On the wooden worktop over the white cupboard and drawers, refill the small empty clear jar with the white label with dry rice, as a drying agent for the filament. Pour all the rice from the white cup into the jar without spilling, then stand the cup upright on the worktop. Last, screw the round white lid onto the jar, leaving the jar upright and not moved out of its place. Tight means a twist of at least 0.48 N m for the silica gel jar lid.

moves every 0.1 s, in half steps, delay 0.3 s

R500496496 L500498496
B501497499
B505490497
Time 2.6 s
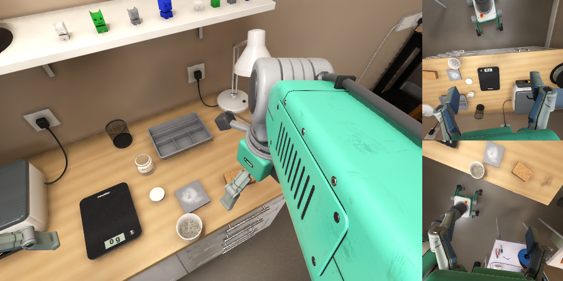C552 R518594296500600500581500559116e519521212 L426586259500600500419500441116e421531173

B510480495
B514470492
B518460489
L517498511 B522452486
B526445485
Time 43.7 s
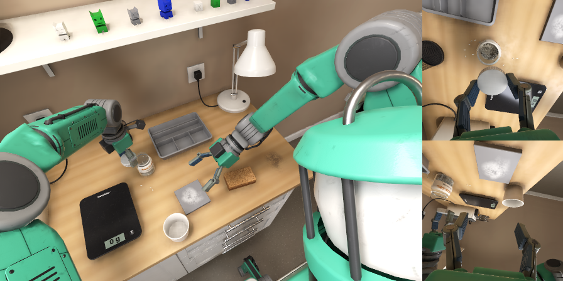C552 R484651333426558466541499409086e563545325 L426656352500600500578500437053e428565274

R405536573502554533500e445600523
R416544572503550530500e457616532
R430556565504542524500e467624533
R447558548504530516500e480618530
R462552528504516507500e490596522
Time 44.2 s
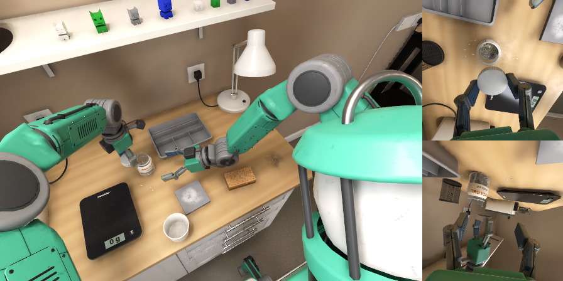C552 R456661349406533503496499400086e551567336 L426656352500600500578500437053e429565274

R481536512
R495516505
hold
hold
hold
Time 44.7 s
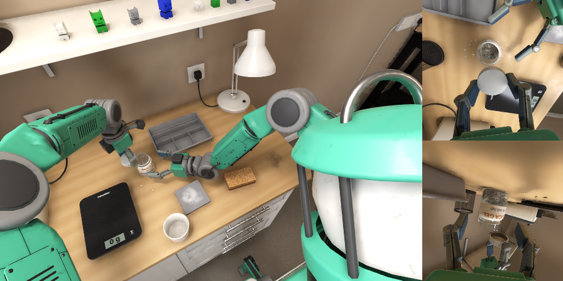C552 R445674357405524520479500402086e547591342 L426656352500600500578500437053e429565274

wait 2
R504494499 L504496499
R506494500
R506494500
L505496497
hold
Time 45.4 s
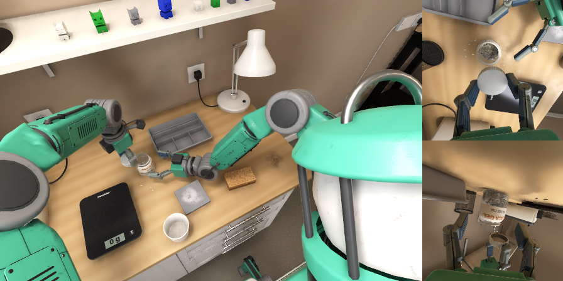C552 R445674357405524520479500402086e546591342 L426656352500600500578500437053e429565274

hold
R481502503e499532506 L502496499
R459510508e495552505
R446514511e486560497
R446512509e487562495
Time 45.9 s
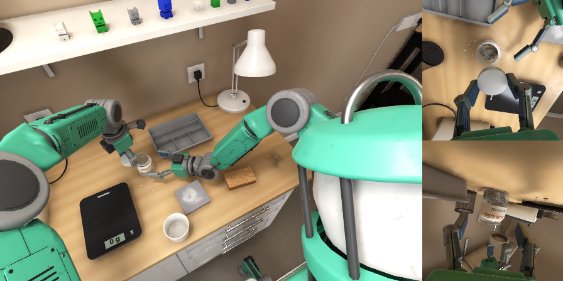C552 R445673358405524520479500402086e547591342 L426656352500600500578500437053e429565274

R457508508e491556496
R472504505e494544499
R489498503
hold
hold
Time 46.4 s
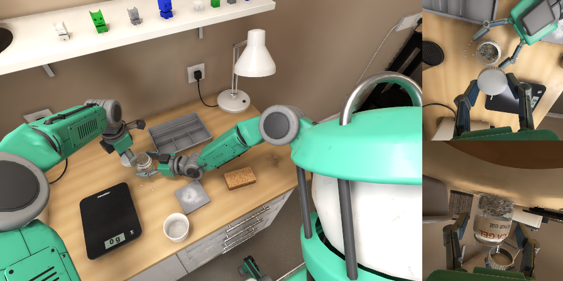C552 R432677360405525520479500402086e544603342 L426656352500600500578500437053e429565274

hold
R502496499500500502460
R502496499500500502460
R502496499500500500460
hold
hold
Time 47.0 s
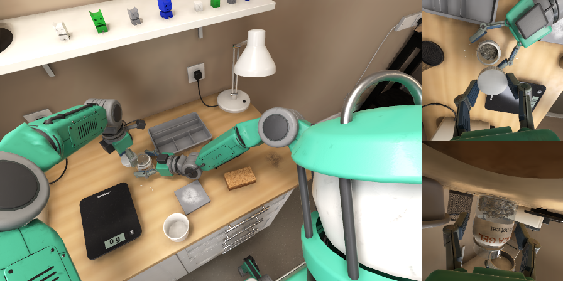C552 R431678361405524520479500402086e544606341 L426656352500600500578500437053e429565274

R502496499500500500461
hold
hold
hold
hold
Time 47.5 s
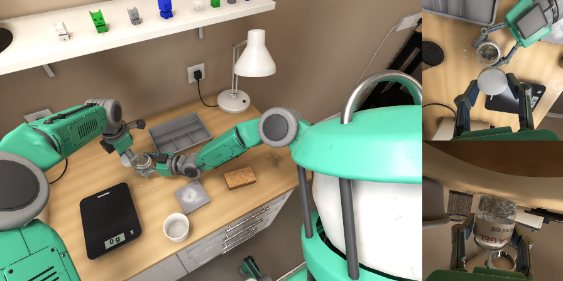C552 R431678361405525520479500402061e544606341 L426656352500600500578500437053e429565274

hold
hold
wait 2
L503498497
L506510491
L512524486498500500500
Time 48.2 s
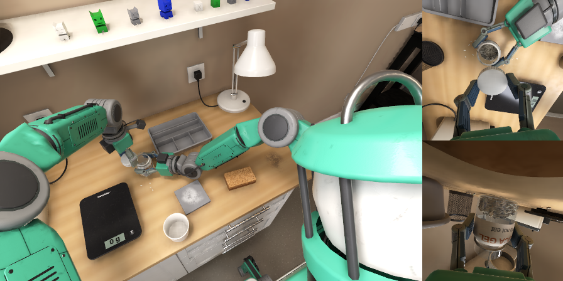C552 R431678361405525520479500402061e544606341 L426656352500600500578500437053e429565274

L512532484
L511528488
L507518496
L507510504
L508502510
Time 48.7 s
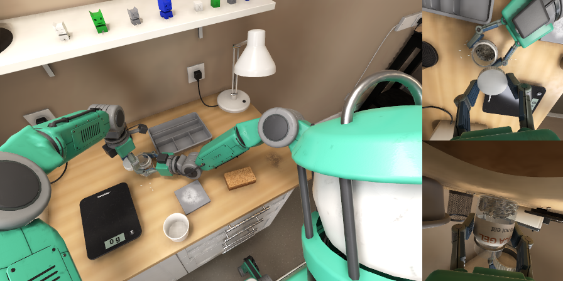C552 R431678361405525520479500402061e544606341 L427660350500600499578500437053e429565274

L511498515
L512496519e504524516
L513496522
L513498522
L513496522
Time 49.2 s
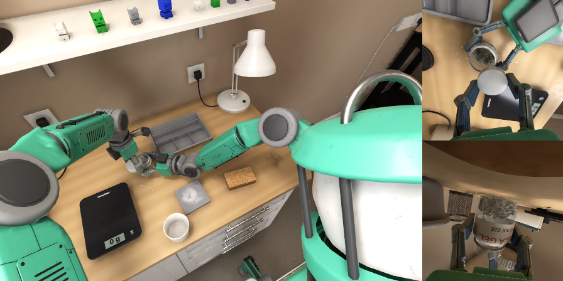C552 R431678361405525520479500402061e544606341 L429664351500600499578499437053e430568276

R505496497 L512496519502500500500
L512496519
L509496515
L508498510
L505502503
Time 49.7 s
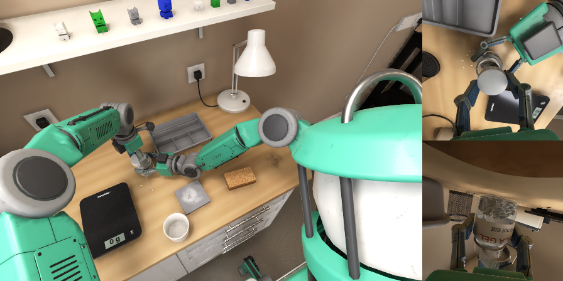C552 R431678361405524520479500402061e544606341 L431664357500600499578500438053e432572280

L504504501
L502506499
L502506499
hold
R502496499
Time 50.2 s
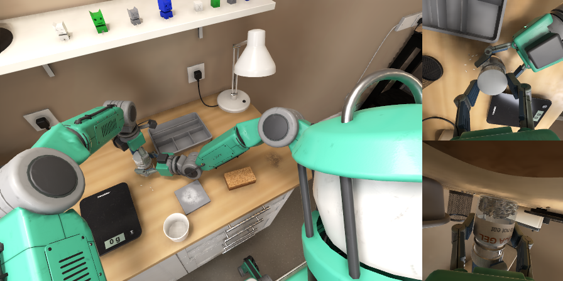C552 R431678361405524520479500402061e544606341 L432665360500600500578500437053e434574282

hold
hold
L502498499500504500500
L502500499500514500500
L502500499500534500500
L502498499500560500500
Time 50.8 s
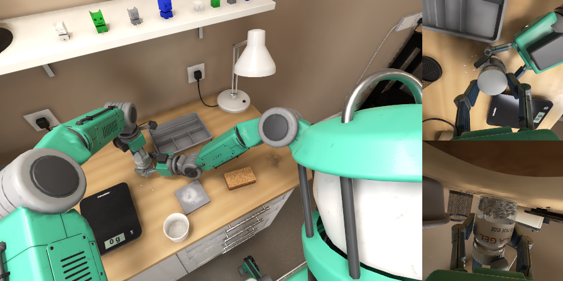C552 R431678361405525520479500402061e544606341 L432666360500600500578500437053e434574282

L502500499500580500500
L502502499502592500500
L502502499502600500500
L502502499500602500500
L504502501500602500500
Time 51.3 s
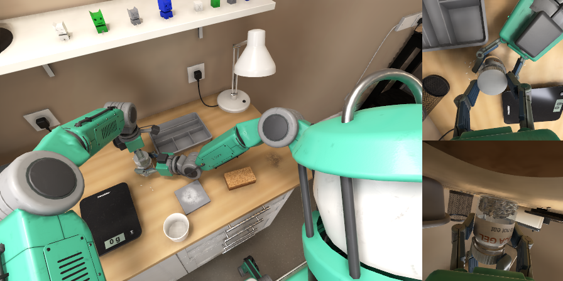C552 R431678361405524521479500402061e544606341 L432666360500600499549499413053e432576282

L504500499500600500500
L504502499500600500500
L504500499500602498500
L504502499500602500500
L504502499500600500500
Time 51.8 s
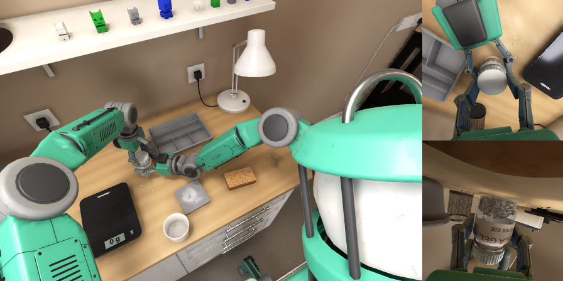C552 R431678361405524521479500402061e544606341 L432666360500600500464500407053e429579281

R503496497500500502500 L505500497500600500500
L505500497500602498500
L505502497500602498500
L505502497500602500500
L505502497500600500500
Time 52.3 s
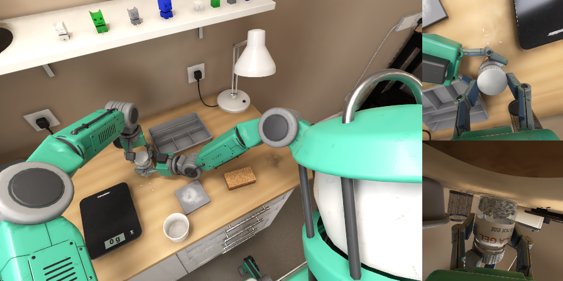C552 R431678361405524521479500402061e544606341 L433666361499600500405499470053e427582281

L503502497498600500500
R502496499 L503502497498602500500
L503502497498602500500
L503502497500602500500
L503502497500602500500
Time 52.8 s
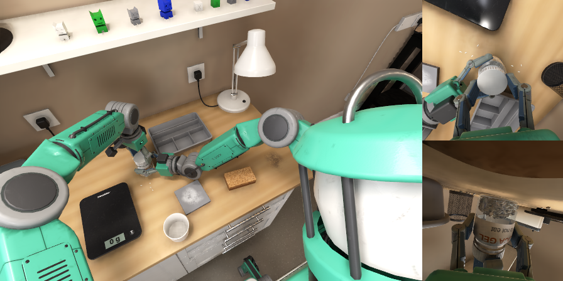C552 R431678361405524521479500402061e544606341 L433667361500600500416500555053e425584280

L503502497500600500500
L501502496498598500500
L501500496498596500500
L501502496500582500500
L501502496500566500500
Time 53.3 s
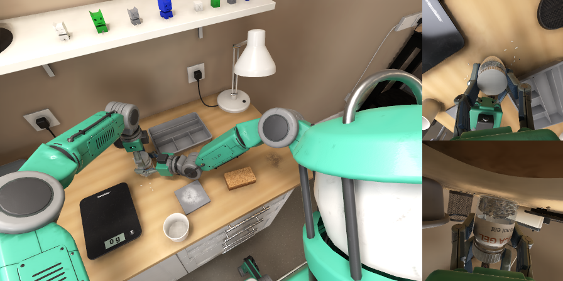C552 R431678361405524521479500402061e544606341 L433667360500600500490500600053e423586279

L503502497500550500500
L502502499498540501500
L502502499498532501500
L503502497500528500500
L503502497500522500500
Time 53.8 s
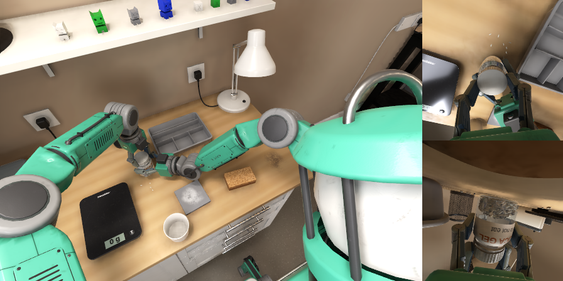C552 R431678361406524522477500403061e544606341 L433667360500600500552499585053e421588279

L503502497500518502500
L502502499498514501500
L502502499500512502500
L503504497500514500500
L503504497500514500500
